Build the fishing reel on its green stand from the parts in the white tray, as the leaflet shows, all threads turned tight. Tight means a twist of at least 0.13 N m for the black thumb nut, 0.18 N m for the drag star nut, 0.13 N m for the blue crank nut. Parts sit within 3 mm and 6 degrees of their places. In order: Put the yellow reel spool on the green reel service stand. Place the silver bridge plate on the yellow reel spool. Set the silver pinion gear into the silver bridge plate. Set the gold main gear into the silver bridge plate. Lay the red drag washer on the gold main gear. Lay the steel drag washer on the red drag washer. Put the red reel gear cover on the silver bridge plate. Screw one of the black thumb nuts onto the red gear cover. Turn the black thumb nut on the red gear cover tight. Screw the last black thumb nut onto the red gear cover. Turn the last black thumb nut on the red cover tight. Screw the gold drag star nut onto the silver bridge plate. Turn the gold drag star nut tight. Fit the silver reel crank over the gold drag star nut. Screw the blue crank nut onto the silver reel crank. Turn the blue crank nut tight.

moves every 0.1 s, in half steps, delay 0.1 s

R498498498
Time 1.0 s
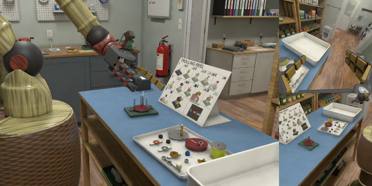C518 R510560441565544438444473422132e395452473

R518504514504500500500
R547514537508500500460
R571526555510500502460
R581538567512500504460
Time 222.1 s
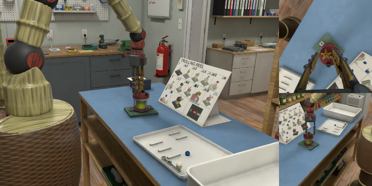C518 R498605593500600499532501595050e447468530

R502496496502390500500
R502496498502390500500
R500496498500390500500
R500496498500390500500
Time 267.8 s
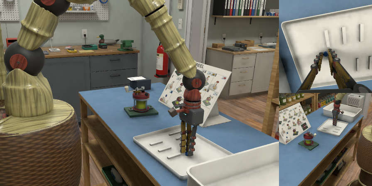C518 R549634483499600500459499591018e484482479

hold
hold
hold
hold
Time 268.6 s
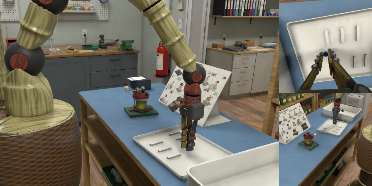C518 R549627483500600500456500590017e482478479

R477404548498428500500
R465410569500418502500
R459422587500414502500
R452434597500414502500
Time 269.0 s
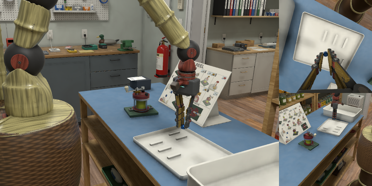C518 R544608494500600500415500553017e470466483

R450444601500416502500
R448452605502416502500
R448460607502414502500
R446466609502414500500
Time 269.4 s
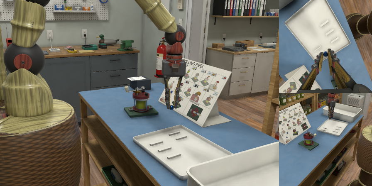C518 R534597517500600499400500493017e459459491

R444472611502414500500
R446474611502414502500
R446478611502414502500
R446484611502414502500
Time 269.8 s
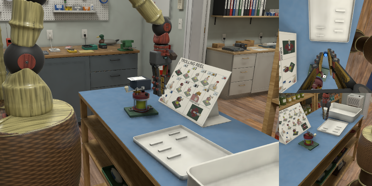C518 R523591540500600499425500434017e451456500

R446488613502414502500
R446490613502414502500
R446494611502414502500
R446498611502416500500
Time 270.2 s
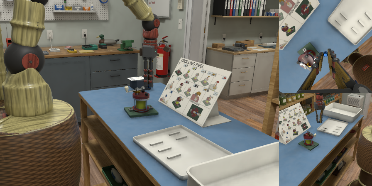C518 R512589565500600499479499402017e447457509

R446506611502416500500
R448512605502418502500
R457520583502432502500
R471522558502450502500
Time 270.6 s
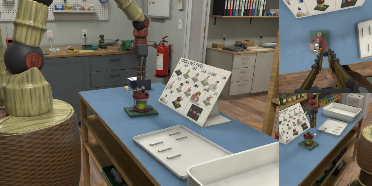C518 R501591588500600498538498408017e445461522

R484518528504470500500
R494510508504484500500
R498504500
hold
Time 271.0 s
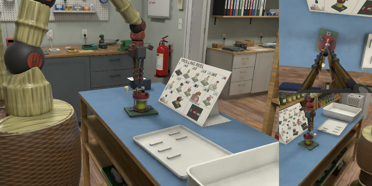C518 R498595594500600500556500417017e445464526

hold
hold
hold
hold
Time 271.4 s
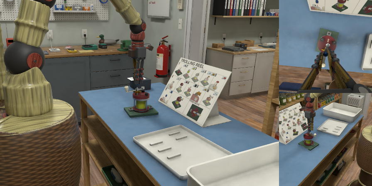C518 R498595594500600500556500417017e445464527

R500496494
R500496492
hold
hold
hold
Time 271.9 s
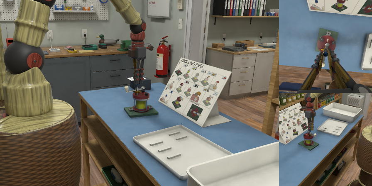C518 R498595594500600500556500417017e445464526

R498504498
R498510496
R498510496
R498506496500500500500
R498504496
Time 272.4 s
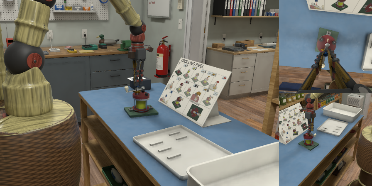C518 R498597594500600500556500417017e445465527

R498504498
R500502498
R500502498
hold
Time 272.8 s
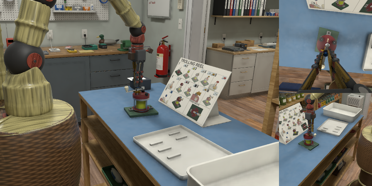C518 R498599594500600499556500417017e446465528

hold
R500500496
R500496496
hold
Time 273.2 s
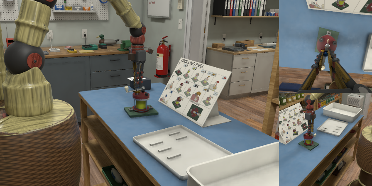C518 R498599594500600499556500417017e446466528

R500494498
R498496498
R496496498
hold
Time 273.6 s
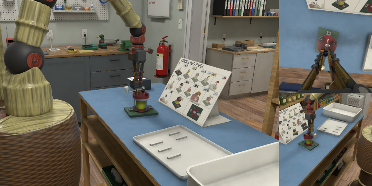C518 R498599594500600499556500417017e446466528

R496496496
R498496494
hold
hold
R498498496
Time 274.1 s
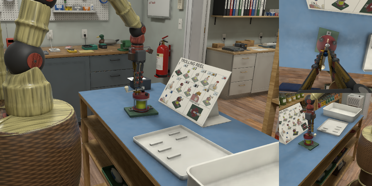C518 R498599594500600500556500417017e446465528

hold
hold
R500500498
R500502498
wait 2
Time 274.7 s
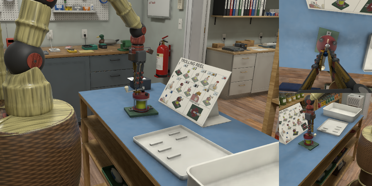C518 R498600594500600499556500417017e446466528

R498498496500544500500
R498498496500590500500
R498498496500608500500
R500498496500610500500
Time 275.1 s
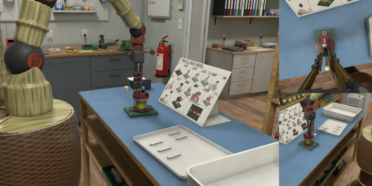C518 R498600594500600500517500401017e446466528

R500498496500610500500
R500498496500608500500
R500498496500608500500
R498498496500610500500
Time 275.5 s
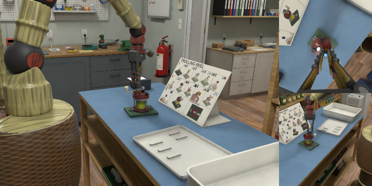C518 R498600594500600500440500420017e446466528

R498498494500610500500
R498498494502608500500
R498498494502608502500
R498496494500610502500
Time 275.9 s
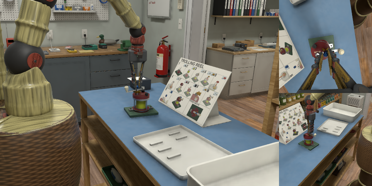C518 R499600594501600500401501490017e446466528

R498496494500610502500
R498496494500608500500
R498496494500608500500
R498496496500610502500
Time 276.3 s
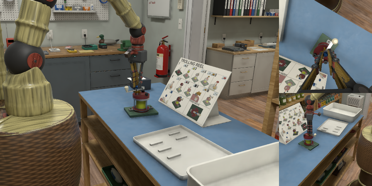C518 R499600594501600500424501566017e446466528

R498496496500610502500
R498496496502608500500
R496496496502608500500
R498496496500608500500
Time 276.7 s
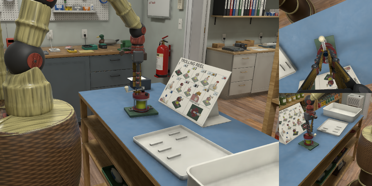C518 R499600594501600500496500600017e446466528

R498496496500610502500
R498494496502610502500
R498494496502608500500
R498494496500608500500
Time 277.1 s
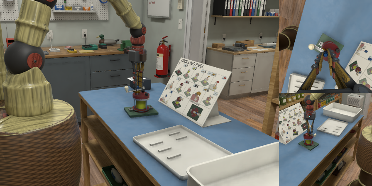C518 R498600594500600499571501571016e446466528

R498494496500608500500
R498494496500610500500
R498494496500610500500
R498494496500602500510
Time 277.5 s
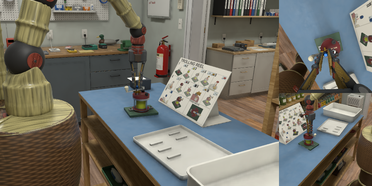C518 R498600594500600499600500497016e446466528

R498494496500566500509
R498494496500528500500
hold
hold
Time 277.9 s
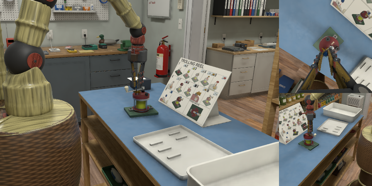C518 R498600593500600499590500457024e446466528

hold
hold
hold
hold
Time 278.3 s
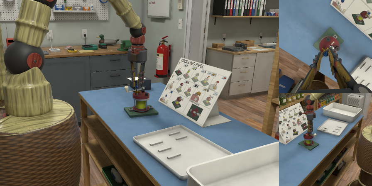C518 R498600594500600499590500457026e446466528

R500494498500456500500
R500492498500410500500
R500492498500392500500
R498494496502390500500
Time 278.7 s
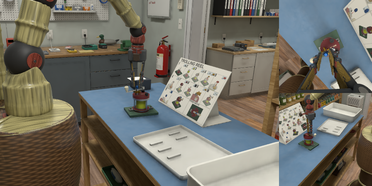C518 R498599594500600499600500499026e446466528

R498496496502390500500
R500496496500390500500
R500496496500390500500
R500496498500390500500
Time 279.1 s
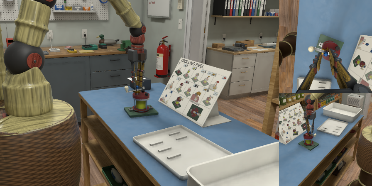C518 R498599594500600499569500573026e446466528

R500496496500392500500
R500496496500392500500
R500496496500390500500
R500496498500390500500
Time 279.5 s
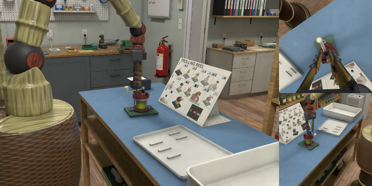C518 R498599593500600500494500600026e446465528

R500498498500390500500
R498498498500390500500
R498496498500392500500
R500496498500392500500
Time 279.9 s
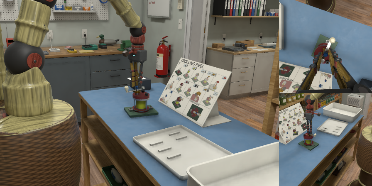C518 R498599594500600500422500563026e446466528

R500496498500390500500
R500496496500390500500
R500496498500390500500
R498496498502390500500
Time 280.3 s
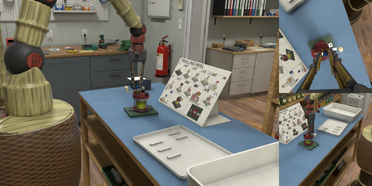C518 R498599594500600499401500486026e446466528

R498496498502390500500
R500496496500392498500
R500496496500392498500
R498498498500390500500
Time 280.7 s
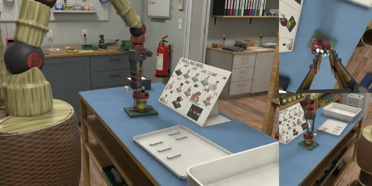C518 R498599594500600500443500418026e446466528

R498496498500390500500
R498496498500398500484
R500498496500434500500
R500502496500472500500
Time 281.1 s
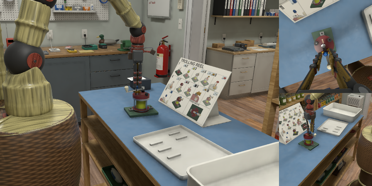C518 R498599594500600500516500401026e446466528

R500500496500492500500
hold
R498496498
hold
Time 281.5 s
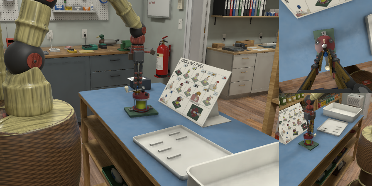C518 R498600594500600499522499403017e446466528

hold
hold
R498496496500546500500
R500496496500592500500
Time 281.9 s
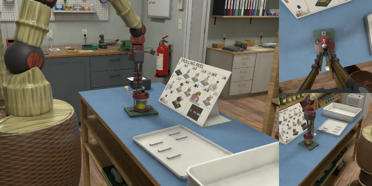C518 R498600594500600499518499402017e446466528

R500496496500608500500
R500496496500608500500
R498496496500610500500
R498496496502610500500
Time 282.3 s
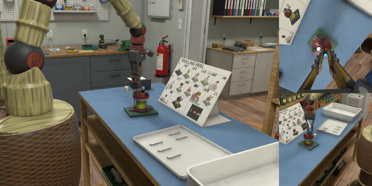C518 R498600594500600500442500419016e446466528

R498496496502610500500
R498496496500610500500
R498496496500610500500
R498496496500608502500
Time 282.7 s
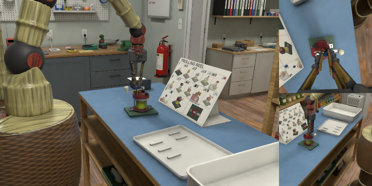C518 R499600594501600500401501488016e446466528

R498496496500608502500
R498496496500610500500
R498496496502610500500
R498496496502610500500
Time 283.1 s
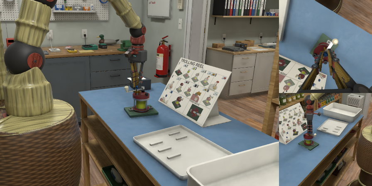C518 R499600594501600499424501564016e446466528

R498496496500610500500
R498496496500610502500
R498496496502610500500
R498496496500610500500
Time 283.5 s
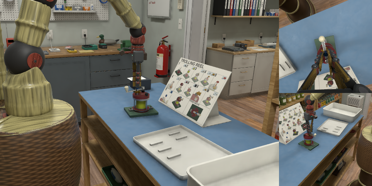C518 R499600594500600499496501600016e446466528

R498496496500608500500
R498496496502608500500
R498494496502610500500
R498494496500610500500
